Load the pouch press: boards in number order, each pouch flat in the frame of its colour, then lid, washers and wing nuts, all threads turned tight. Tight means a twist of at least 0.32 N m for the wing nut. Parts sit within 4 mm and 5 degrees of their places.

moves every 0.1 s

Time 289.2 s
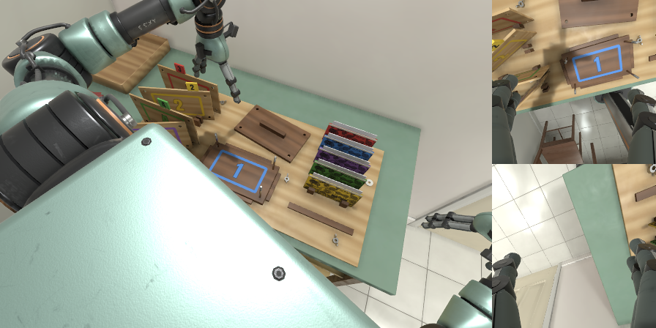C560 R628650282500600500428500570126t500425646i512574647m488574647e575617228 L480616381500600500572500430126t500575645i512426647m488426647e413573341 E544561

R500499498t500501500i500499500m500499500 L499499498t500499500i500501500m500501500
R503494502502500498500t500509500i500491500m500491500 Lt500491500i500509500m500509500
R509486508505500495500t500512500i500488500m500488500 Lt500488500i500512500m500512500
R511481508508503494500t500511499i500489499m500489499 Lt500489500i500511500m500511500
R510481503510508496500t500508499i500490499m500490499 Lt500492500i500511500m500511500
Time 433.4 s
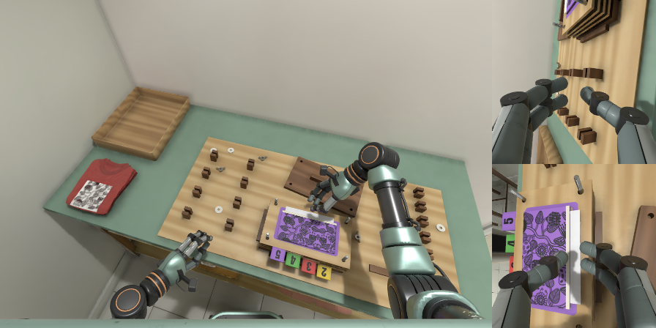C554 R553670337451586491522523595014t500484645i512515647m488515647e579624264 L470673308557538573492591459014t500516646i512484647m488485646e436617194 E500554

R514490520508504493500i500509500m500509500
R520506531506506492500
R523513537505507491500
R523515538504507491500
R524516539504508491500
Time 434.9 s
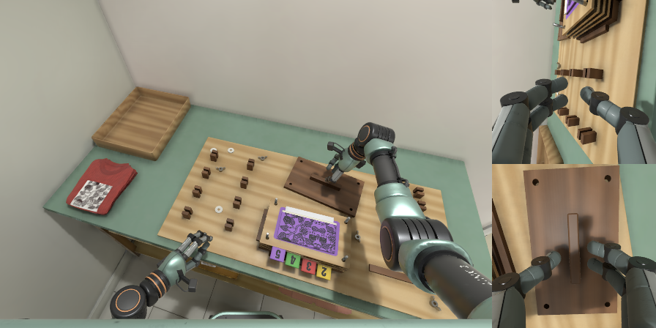C554 R575681372477597512545500589031t500475645i512524647m488524647e577612287 L470673308557538573492591459014t500516646i512484647m488485646e436616194 E500554

B500501501
B503509510
B506522525
B509533536
B509534535
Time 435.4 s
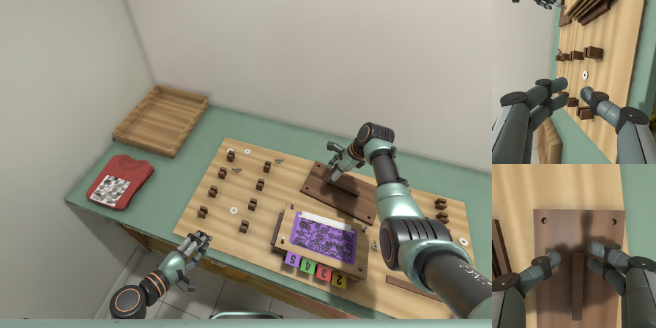C554 R574682372476596512545500589031t500475645i512524647m488524647e577612286 L469673308557538573491591459014t500516646i512484647m488485646e435617195 E500554

B506522523
hold
hold
hold
hold
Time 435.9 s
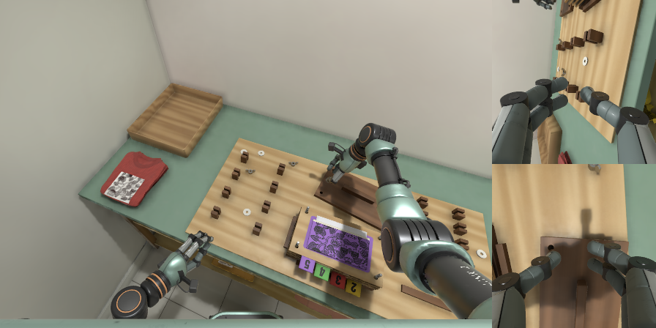C554 R575682371476596512545500589031t500475645i512524647m488524647e575612287 L470673308557538573491591459014t500516646i512484647m488485646e434616194 E500554

hold
hold
hold
hold
hold
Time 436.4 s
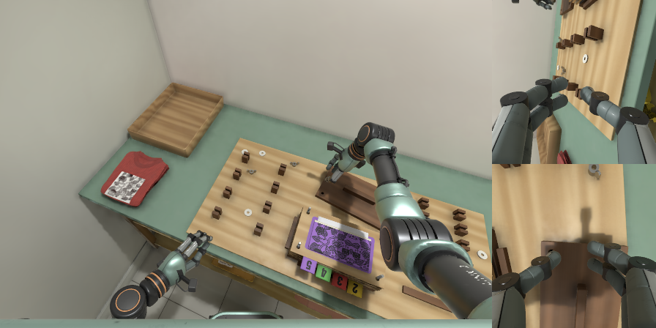C554 R576681371477597512545500589031t500475645i512524647m488524647e578612286 L471673308557538572492591459014t500516646i512484647m488485646e436616194 E500554

hold
R499496488500500499500t500504500i500496500m500495500
R495493476499499498500i500495500m500494500
R492491461498499496500t500504500i500495500m500494500
R491489451498499496500t500504500i500495500m500494500
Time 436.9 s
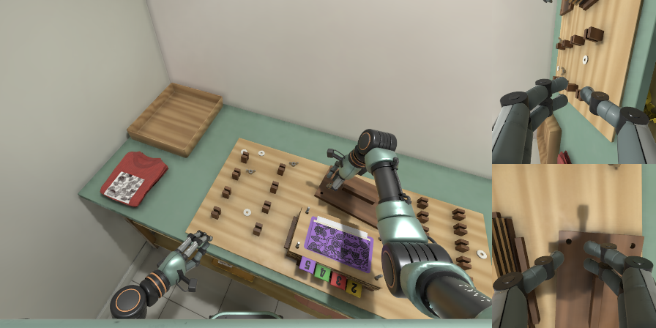C554 R574679360481598510545499589022t500480645i512519647m488518647e578618277 L470673308557538573492591459014t500516646i512484647m488485646e436616193 E500554

R492490446498498496500t500504500i500495500m500494500
R493492446497498495500t500504500i500495500m500494500
R492494446497498495500t500504500i500495500m500494499
R491495446497499496500t500504500i500495500
R491495445497499496500t500504500i500496500m500498500
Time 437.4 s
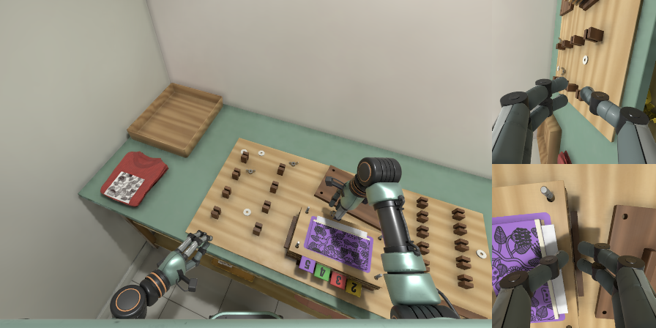C554 R569675332488599506542499591008t500486645i512512647m488511646e578627252 L470673308557538573492591459014t500516646i512484647m488485646e436617194 E500554

R491496444497498495500t500501500i500499500m500499500
R491497446498498495500t500504499i500497499m500496499
R492498446498498496500t500501500i500499500m500499500
R492499447497499496500t500504499i500496499m500497499
R493500451497499496500t500500501i500500501m500502500
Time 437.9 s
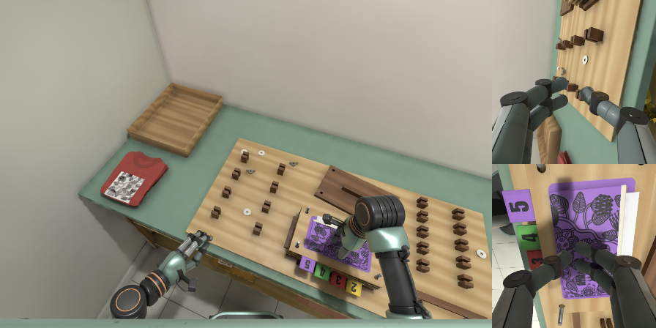C554 R565674304497600502540500592002t500489645i512509646m488508646e574628227 L470673309557538573492591459014t500516646i512484647m488485646e436617194 E500554

R494500462498499496500i500501500
R495499473m500502501
R497499486499499499500
hold
hold
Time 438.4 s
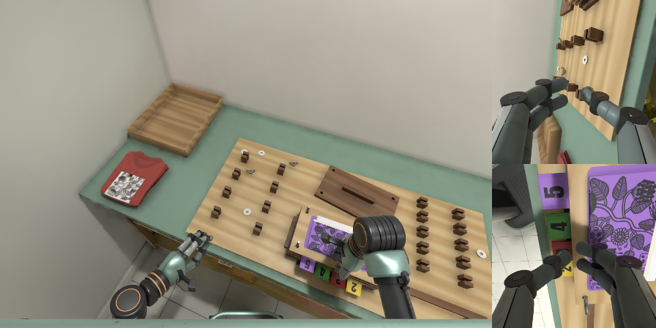C554 R564674294500600500538500592005t500488646i512510646m488510647e569626216 L470673309557538573492591459014t500516646i512484647m488485646e436617195 E500554

hold
hold
hold
R498508500
R498515501500501500500
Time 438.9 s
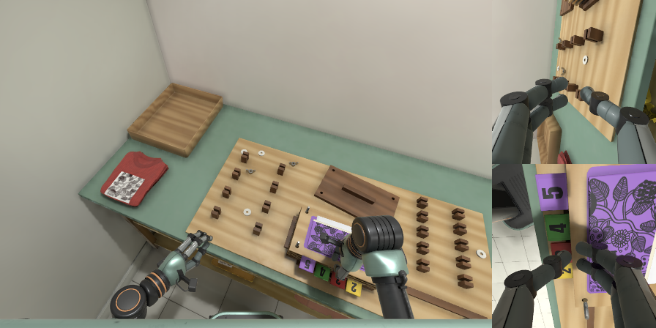C554 R563677294500600500538500592005t500488646i512510646m488510647e568627216 L470673309557538573492591459014t500516646i512484647m488485646e436617195 E500554

R498517501
R500513501
R500508502
R501503503
R502500504
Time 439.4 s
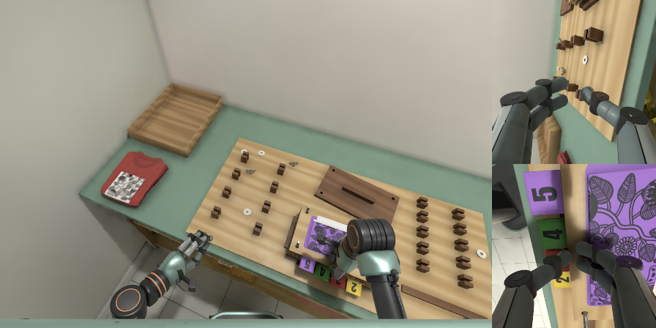C554 R564681296500600500539500592004t500488646i512510646m488510647e567627216 L470673308557538573492591459014t500516646i512484647m488485646e436617194 E500554

R502500504
hold
hold
hold
R500494498
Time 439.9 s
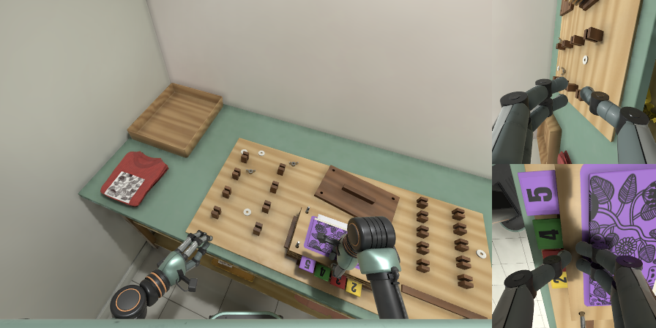C554 R564681296500600500539500592004t500488646i512510646m488510647e567627217 L470673308557538573492591459014t500516646i512484647m488485646e436617194 E500554

R499487496t500496500i500504501m500505500
R500480499t500488500i500512501m500513500
R504477506500501501500t500487500i500513500m500513500
R515483523501502502500m500510500
R524494538502503504500
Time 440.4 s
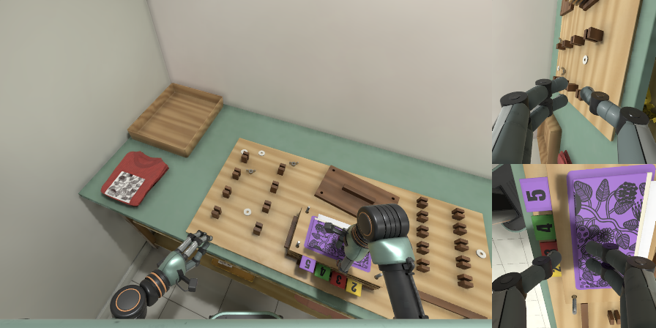C554 R568673302498600501541500591030t500476646i512522646m488523647e575627222 L471673309557538573492591459014t500516646i512484647m488485646e436617195 E500554

R530500546502504505500
R530501547502504505500
R529501547503504505500
R528502546503504505500
R529503547504504505500
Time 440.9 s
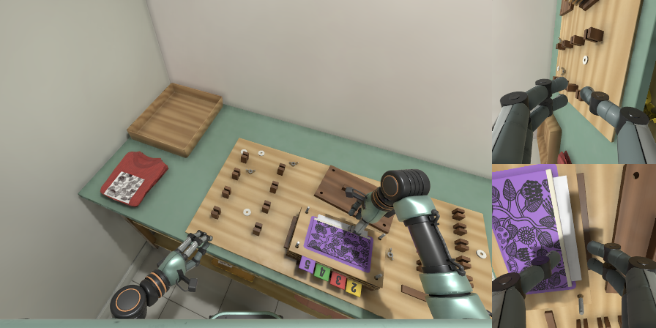C554 R583674327489599505547501588032t500475646i512524646m488524647e593623242 L470673308557538573492591459014t500516646i512484647m488485646e436617194 E500554

R529504546504504505500
R529506546503504504500
R529508545503504504500
R527511543503503504500
R525512540503503504500
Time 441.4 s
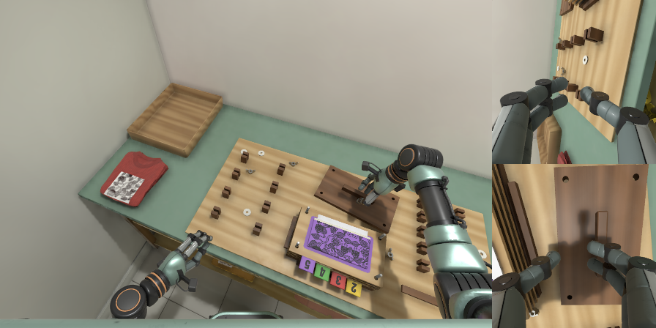C554 R598679351481597511553501585032t500475646i512524646m488524647e595617264 L470673308557538573492591459014t500516646i512484647m488485646e435617194 E500554

R519510531503503503500
R513507520502502502500
R506503510
hold
hold
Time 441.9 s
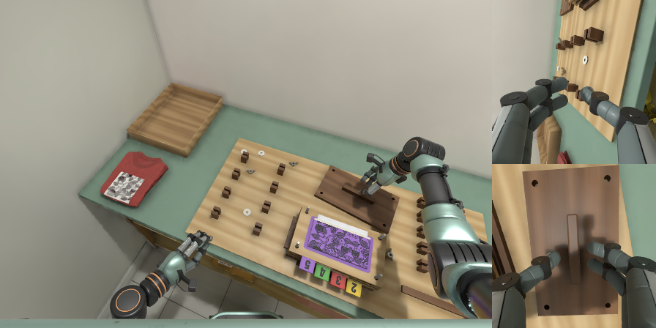C554 R603682359478597514555501584032t500475646i512524646m488524647e594612275 L470673308557538573492591459014t500516646i512484647m488485646e435616194 E500554

hold
hold
R500507499
R499516499t500504500i500496500m500496500
R499520499501501500500t500509498i500495499m500494499
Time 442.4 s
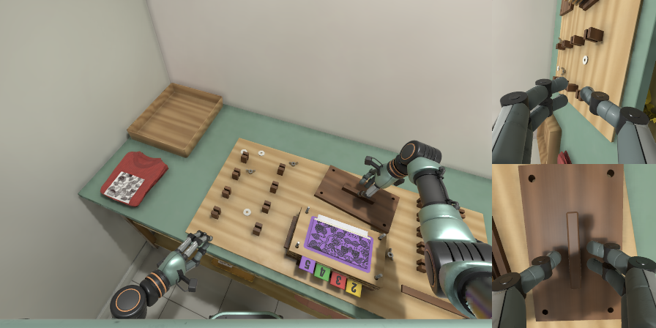C554 R603686359478597514555501584028t500477646i512522646m488522647e593613276 L470673308557538573492591459014t500516646i512484647m488485646e435617194 E500554

R499519499t500503500i500497500m500497500
R499519498t500509497i500493498m500493498
R499515499t500498500i500500501m500500501
R499509499t500498501i500501501m500501501
R500502499500500499500
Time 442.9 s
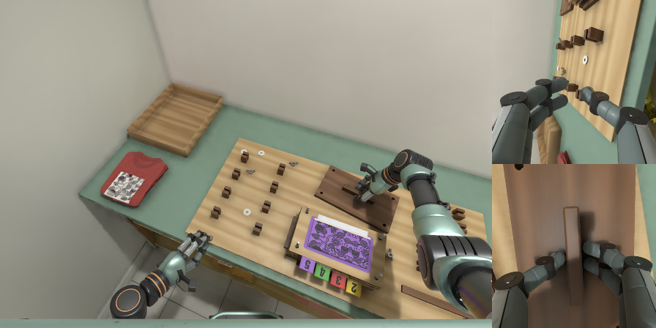C554 R603694359478596515556500583022t500480645i512519647m488519647e591612279 L470673308557538573492591459014t500516646i512484647m488485646e435617194 E500554

R500499499t500498501m500501500
Rt500504500i500496500m500496500
Rt500505500i500495500m500495500
Rt500505500i500495500m500495500
Rt500505500i500495500m500494500
Rt500500499i500497500m500499500
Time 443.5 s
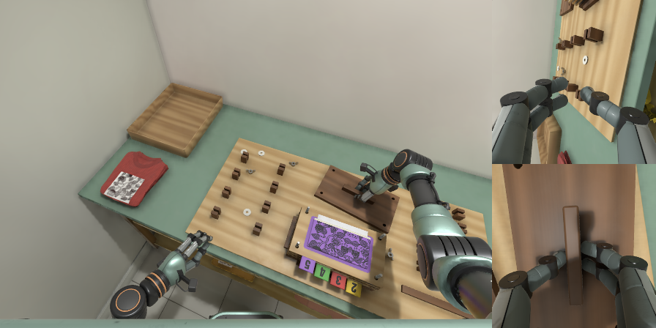C554 R603694359479597515555500583014t500483646i512515647m488515647e591612279 L470673308557538573492591459014t500516646i512484647m488485646e435617194 E500554

Rt500512495i500491496m500491496
Rt500524488i500482492m500482492
Rt500532481i500476487m500475487
Rt500531482m500476488
R499498499i500476488
Rm500476488
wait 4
R499497499
hold
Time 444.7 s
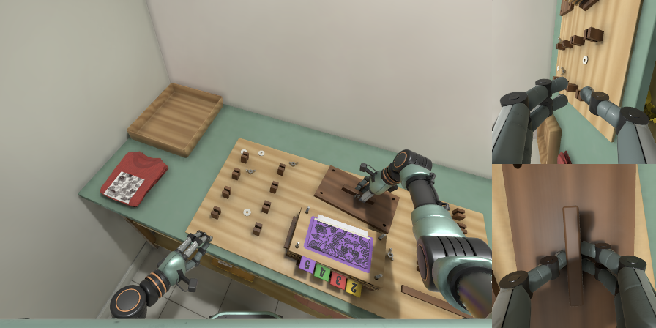C554 R602694358479597514555500583011t500486645i512514646m488514646e591612278 L470673308557538573492591459014t500516646i512484647m488485646e435616194 E500554

hold
R499484499
R499470499
R500456499501498500500
R498447496500497500500
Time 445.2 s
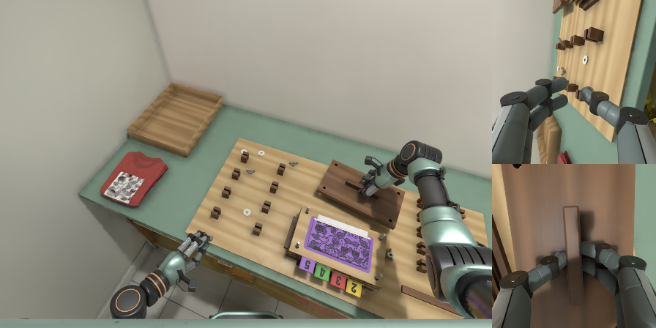C554 R602681358479597515554499584011t500486645i512514646m488514646e594613274 L470673308557538573492591459014t500516646i512484647m488485646e435616194 E500554

R492446488500496500500
R485453477500496500500
R477463466500496501500
R472471459500496501500
R469480455500495500500
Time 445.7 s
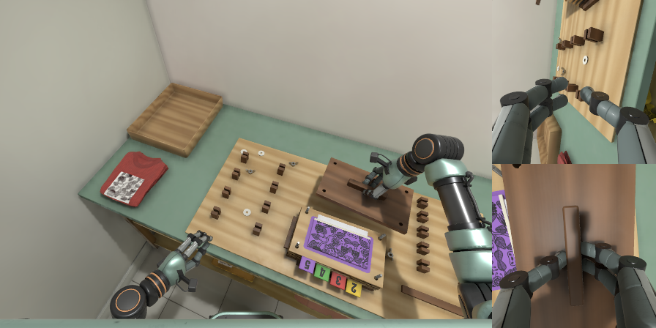C554 R592662343478597513548499588011t500486645i512514646m488514646e602615259 L470673308557538573492591459014t500516646i512484647m488485646e435616194 E500554

R468486454500495500500
R467493453499496501500
R468499454499496501500
R469505455500496501500
R471508458500496500500
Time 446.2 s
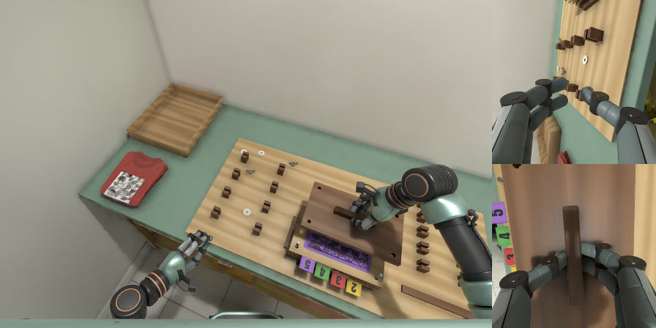C554 R576661320477597511541499591011t500486645i512514646m488514646e606615238 L470673308557538573492591459014t500516646i512484647m488485646e435617194 E500554

R477508466500497500500
R483506476500498501500
R492503488
R497500496
hold
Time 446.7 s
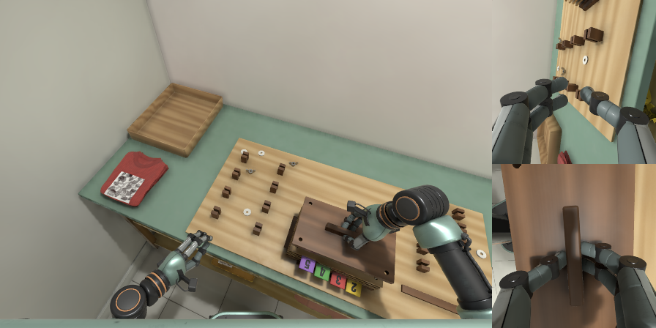C554 R571664312476597511539499592011t500486645i512514646m488514646e603616229 L470673308557538573492591459014t500516646i512484647m488485646e435617194 E500554

hold
hold
hold
R499499499
hold
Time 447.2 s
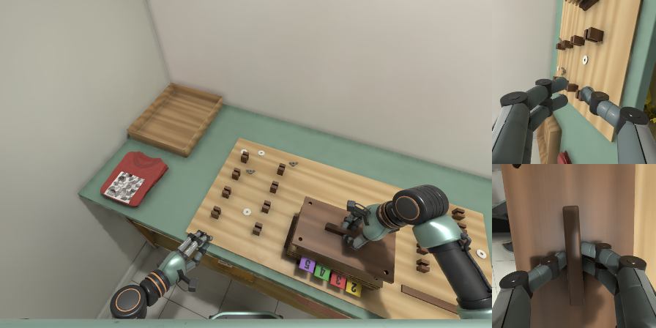C554 R570664312476596511539500592011t500486645i512514646m488514646e603616229 L470673308557538573492591459014t500516646i512484647m488485646e435617194 E500554

hold
hold
R500503499500500499500
R500507500500500498500
R499508500
R499506500501500499500
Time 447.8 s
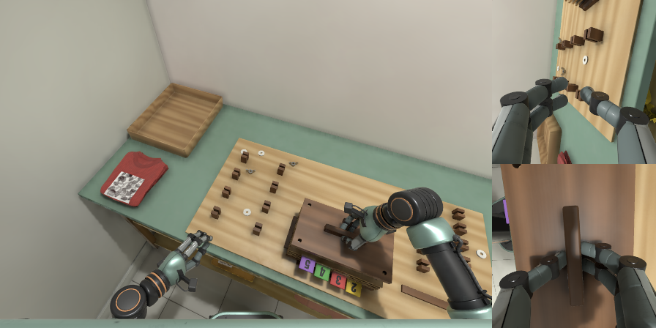C554 R571668312478597511539499592011t500486645i512514646m488514646e600618229 L470673308557538573492591459014t500516646i512484647m488485646e435617194 E500554

R499505499
R499504499
R500502499
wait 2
R499498499
R499499499
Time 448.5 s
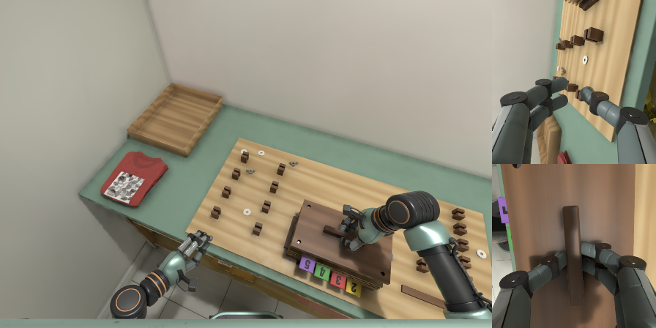C554 R571670312478597511539498592011t500486645i512514646m488514646e598619228 L470673308557538573492591459014t500516646i512484647m488485646e435617194 E500554

R499505499
R499510499
R499511499
R500509499
R500504499
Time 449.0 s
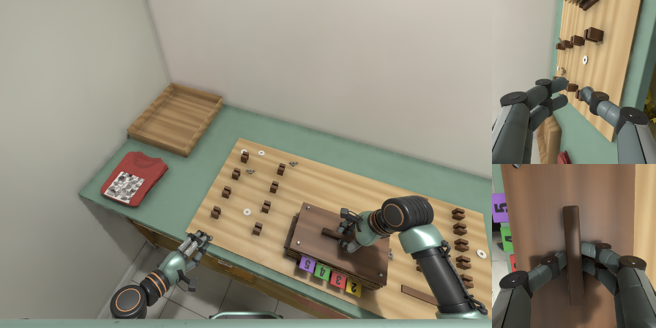C554 R571675312478597511539498592011t500486645i512514646m488514646e595621227 L470673308557538573492591459014t500516646i512484647m488485646e435617194 E500554

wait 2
R499500499t500523489i500481492m500481492
Rt500508497i500493498m500493498
Rt500499500i500501500m500501500
Rt500498500i500502500m500502500
R499500500t500497500i500503500m500503500
Rt500496500i500503500m500504500
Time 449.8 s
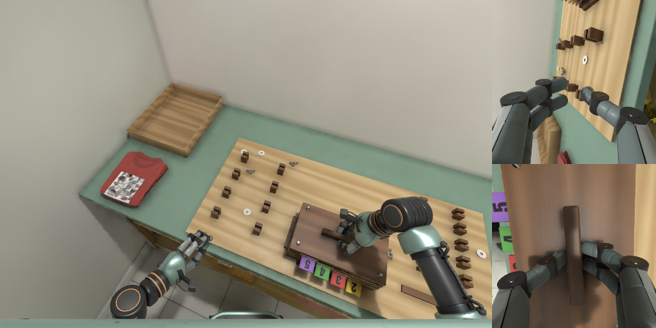C554 R571675312478597511539498592016t500483645i512517647m488516647e595621227 L470673308557538573492591459014t500516646i512484647m488485646e436617194 E500554

Rt500493500i500507500m500508500
Ri500506500m500508500
Ri500504500m500508500
hold
hold
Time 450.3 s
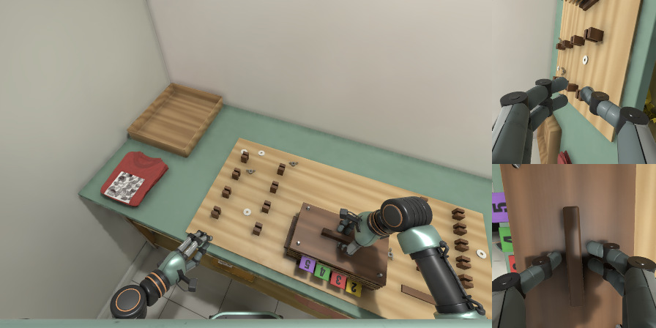C554 R571675312478597511539498592031t500476645i512523647m488525646e595621227 L470673308557538573492591459014t500516646i512484647m488485646e436617194 E500554

R500499499
hold
Rm500499501
R499497500m500497501
R499491500m500497500
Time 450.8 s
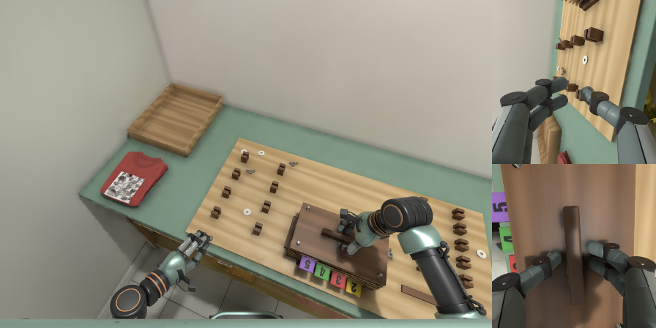C554 R571675312478597511539498592031t500476645i512523647m488525647e595621227 L470673308557538573492591459014t500516646i512484647m488485646e436617194 E500554

R500484500
R500476500
R500473499
R500476499
R500482499
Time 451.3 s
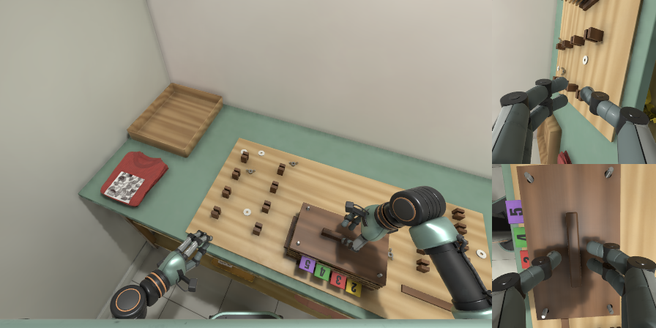C554 R571664312478597511539498592030t500476645i512523647m488523647e602617229 L470673308557538573492591459014t500516646i512484647m488485646e435617194 E500554

R499489500
hold
hold
hold
Lm500499500
Lt500508503i500492502m500491503
